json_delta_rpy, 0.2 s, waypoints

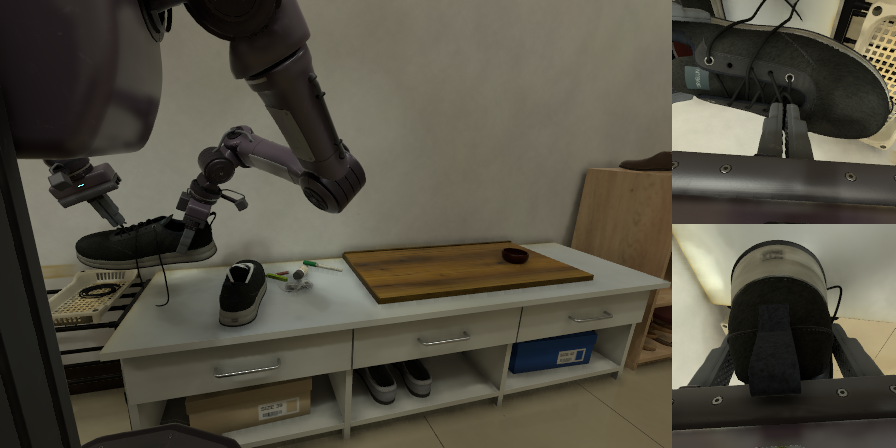R 490 -73 569, 24 43 -87, -97 1 -26, 81. L 484 67 624, 33 -34 -88, 0 93 -36, 3. Base. Camera -331 -235 808, 93 -25 -25, -25 -97 2

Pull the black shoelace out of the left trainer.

{"right": {"position": {"x": -1.0, "y": -0.7, "z": 0.8}, "rotation": {"roll": 0.1, "pitch": -0.2, "yaw": 0.5}, "grip": 0.65}, "left": {"position": {"x": -0.4, "y": 12.1, "z": 21.1}, "rotation": {"roll": 0.1, "pitch": 0.2, "yaw": -0.1}, "grip": 0.04}, "base": {"forward": -0.1, "left": -0.2, "turn_left": 0.0}}
